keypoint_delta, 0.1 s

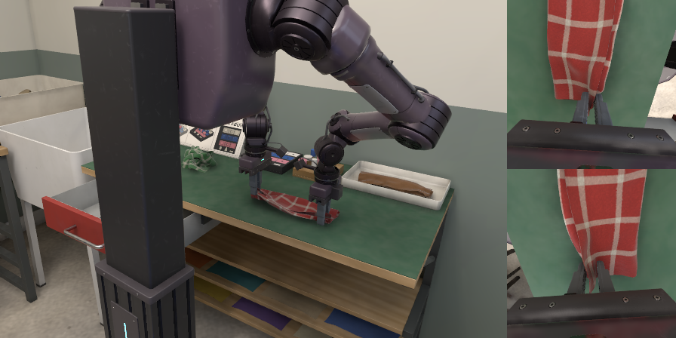R 210 569 1026, 2 100 4, 55 -4 83, 17. L 19 543 1153, 2 100 4, -55 4 -83, 10. Base. Camera 1404, 1 38 92, 100 -2 0

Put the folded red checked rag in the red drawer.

R501502502502499502497500494 L500500500503500504498500496 B500500500
